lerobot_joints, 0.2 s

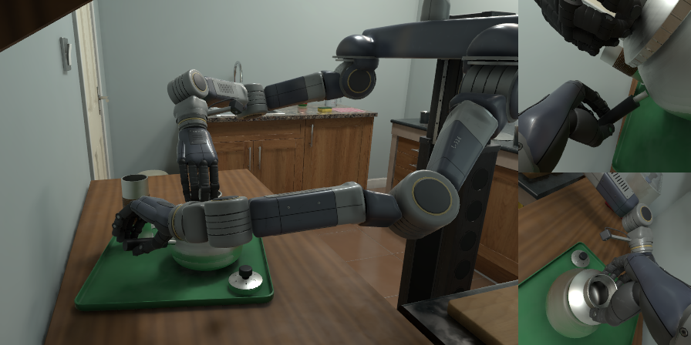R joints 21 78 -72 60 98 -74 -49, 579 -30 149, 0 -1 -100, 12 99 -1, 58, tips 15 11 125, 21 84 125, 4 83 125, -13 76 122, -27 88 109. L joints 13 59 -50 36 115 -44 -105, 728 15 93, 53 -40 -75, -15 82 -55, 16, tips 14 -31 124, 20 -61 125, 5 -63 125, -12 -56 122, -28 -59 110. Torso joints 569. Base. Camera 792 684 422, -41 -87 -29, -91 42 2
{"right_j1.pos": 20.6, "right_j2.pos": 78.5, "right_j3.pos": -71.9, "right_j4.pos": 59.9, "right_j5.pos": 97.6, "right_j6.pos": -74.2, "right_j7.pos": -49.2, "right_grip.pos": 60, "right_thumb_x.pos": 14.9, "right_thumb_y.pos": 11.0, "right_thumb_z.pos": 124.6, "right_index_x.pos": 21.4, "right_index_y.pos": 84.0, "right_index_z.pos": 125.3, "right_middle_x.pos": 3.7, "right_middle_y.pos": 83.2, "right_middle_z.pos": 125.3, "right_ring_x.pos": -12.6, "right_ring_y.pos": 76.4, "right_ring_z.pos": 121.6, "right_little_x.pos": -27.5, "right_little_y.pos": 88.0, "right_little_z.pos": 109.3, "left_j1.pos": 13.1, "left_j2.pos": 59.2, "left_j3.pos": -50.1, "left_j4.pos": 36.1, "left_j5.pos": 114.6, "left_j6.pos": -44.1, "left_j7.pos": -104.8, "left_grip.pos": 17, "left_thumb_x.pos": 14.3, "left_thumb_y.pos": -31.0, "left_thumb_z.pos": 123.8, "left_index_x.pos": 19.6, "left_index_y.pos": -61.4, "left_index_z.pos": 125.4, "left_middle_x.pos": 4.6, "left_middle_y.pos": -62.7, "left_middle_z.pos": 125.4, "left_ring_x.pos": -12.4, "left_ring_y.pos": -56.0, "left_ring_z.pos": 121.8, "left_little_x.pos": -28.0, "left_little_y.pos": -58.6, "left_little_z.pos": 109.6, "t1.pos": 569.2, "forward.pos": 0.0, "left.pos": 0.0, "turn_left.pos": 0.0}

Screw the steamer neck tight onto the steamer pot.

{"right_j1.pos": 25.8, "right_j2.pos": 78.6, "right_j3.pos": -76.8, "right_j4.pos": 73.2, "right_j5.pos": 85.0, "right_j6.pos": -63.7, "right_j7.pos": -17.2, "right_grip.pos": 44, "right_thumb_x.pos": 18.2, "right_thumb_y.pos": 46.3, "right_thumb_z.pos": 116.6, "right_index_x.pos": 20.4, "right_index_y.pos": 61.9, "right_index_z.pos": 122.2, "right_middle_x.pos": 4.0, "right_middle_y.pos": 69.3, "right_middle_z.pos": 122.3, "right_ring_x.pos": -12.7, "right_ring_y.pos": 76.0, "right_ring_z.pos": 121.6, "right_little_x.pos": -27.5, "right_little_y.pos": 86.0, "right_little_z.pos": 109.3, "left_j1.pos": 13.2, "left_j2.pos": 59.3, "left_j3.pos": -50.2, "left_j4.pos": 36.2, "left_j5.pos": 114.6, "left_j6.pos": -44.0, "left_j7.pos": -104.6, "left_grip.pos": 1, "left_thumb_x.pos": 19.1, "left_thumb_y.pos": -62.2, "left_thumb_z.pos": 110.2, "left_index_x.pos": 19.7, "left_index_y.pos": -40.2, "left_index_z.pos": 116.5, "left_middle_x.pos": 4.9, "left_middle_y.pos": -51.9, "left_middle_z.pos": 121.1, "left_ring_x.pos": -12.4, "left_ring_y.pos": -56.5, "left_ring_z.pos": 121.8, "left_little_x.pos": -27.9, "left_little_y.pos": -58.6, "left_little_z.pos": 109.6, "t1.pos": 569.1, "forward.pos": -0.1, "left.pos": 0.0, "turn_left.pos": 0.0}
